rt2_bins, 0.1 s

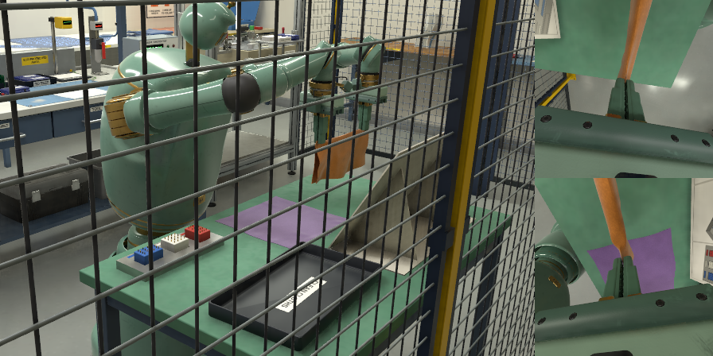R 502 65 188, 1 -1 -100, 98 -22 1, 3. L 546 272 188, 0 0 -100, -98 22 0, 2. Base. Camera 1148 -1407 615, -45 83 -32, 87 49 3

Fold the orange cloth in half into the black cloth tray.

0 128 128 128 128 128 128 244 128 128 128 128 128 128 248 134 118 125
